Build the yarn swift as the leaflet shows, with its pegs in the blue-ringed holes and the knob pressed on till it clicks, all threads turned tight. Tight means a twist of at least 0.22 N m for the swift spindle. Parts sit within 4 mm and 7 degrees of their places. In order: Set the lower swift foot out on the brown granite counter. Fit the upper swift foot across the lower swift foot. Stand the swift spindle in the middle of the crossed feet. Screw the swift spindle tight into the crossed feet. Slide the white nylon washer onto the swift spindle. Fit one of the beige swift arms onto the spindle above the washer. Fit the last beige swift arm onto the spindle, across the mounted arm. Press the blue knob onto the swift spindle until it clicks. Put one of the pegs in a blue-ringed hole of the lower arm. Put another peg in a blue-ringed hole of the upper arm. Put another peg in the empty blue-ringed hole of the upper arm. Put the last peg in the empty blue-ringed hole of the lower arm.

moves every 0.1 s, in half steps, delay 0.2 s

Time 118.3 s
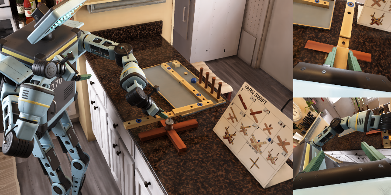C536 R431702590552540576565538435110e379738504 L526774597564571528540500408034e473723656

L500510500
L500510500500500500500
L500510500
L500510500
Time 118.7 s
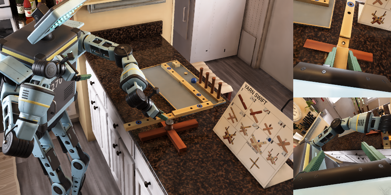C536 R431702590552540576565538435110e379738504 L526776597564571528540500408034e473724655

L500510500
L500512500
L500510500
L500510500
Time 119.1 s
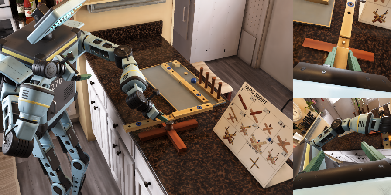C536 R431702590552540576565538435110e379738504 L526779597564572528540500408034e473725655

L500510500
L500510500
L500510500
L498510500
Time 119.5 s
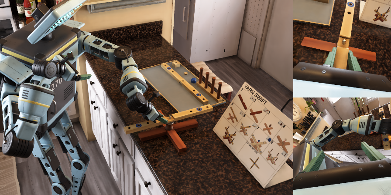C536 R431702590552540576565538435110e379738504 L526781597564572528540500408034e473727655

L498510500
L500508500
hold
L500500500500500500500
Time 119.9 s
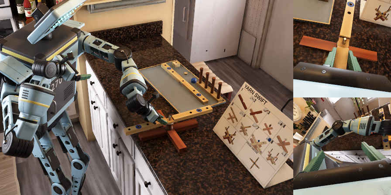C536 R431702590552540576565538435110e379738504 L526783597564571528540500408034e473728655

hold
hold
hold
hold
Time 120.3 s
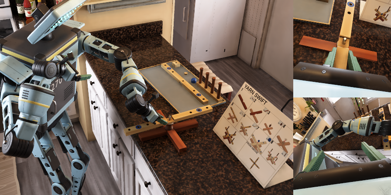C536 R431702590552540576565539435110e379739504 L526783597565571528540500408034e473728655

hold
L500502500500500502516
hold
hold
hold
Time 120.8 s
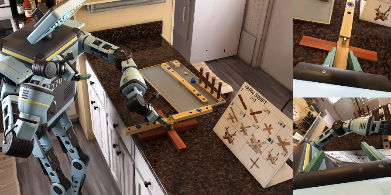C536 R431702590552540576565538435110e379738504 L526783597564571528540500408043e473728655

L500496500
L498484498
L496470499
L492452499
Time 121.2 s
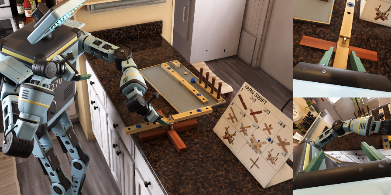C536 R431702590552540576565538435110e379738504 L526783597564571528540500408050e473728655

L491440508500504500494
L503456538500514500500
L517482572500524500500
L527500593500530500500
